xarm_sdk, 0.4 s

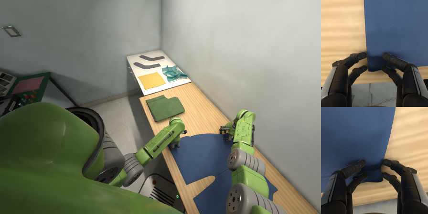R 627 -255 827, 0 0 -100, 82 57 0, 38, tips 18 -27 146, 18 27 147, -18 27 147, -18 -27 147. L 397 85 827, 0 0 -100, -73 -68 0, 37, tips 18 26 146, 18 -27 147, -18 -26 147, -18 27 147. Base. Camera 101 34 1604, 56 28 -78, 45 -89 0
right.set_servo_cartesian([626.8, -254.7, 826.7, -180.0, -0.2, 124.8])
right.set_gripper_position(254)
right.move_thumb(18.4, -26.9, 146.4)
right.move_index(18.4, 26.8, 146.8)
right.move_middle(-18.4, 26.8, 146.8)
right.move_ring(-18.4, -26.8, 146.7)
left.set_servo_cartesian([396.8, 85.2, 826.9, 180.0, 0.4, -47.1])
left.set_gripper_position(249)
left.move_thumb(18.4, 26.4, 146.3)
left.move_index(18.4, -26.5, 146.7)
left.move_middle(-18.4, -26.5, 146.7)
left.move_ring(-18.4, 26.8, 146.7)
base.move(0.0, 0.0, 0.0)

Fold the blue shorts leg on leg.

right.set_servo_cartesian([626.9, -254.8, 824.5, -180.0, -0.2, 124.8])
right.move_index(18.4, 27.4, 146.0)
right.move_middle(-18.4, 27.4, 146.0)
right.move_ring(-18.4, -27.4, 146.0)
left.set_servo_cartesian([396.6, 84.9, 819.7, 179.9, 0.4, -47.1])
left.set_gripper_position(250)
left.move_thumb(18.4, 26.6, 146.3)
left.move_index(18.4, -26.7, 146.3)
left.move_middle(-18.4, -26.7, 146.3)
left.move_ring(-18.4, 26.7, 146.3)
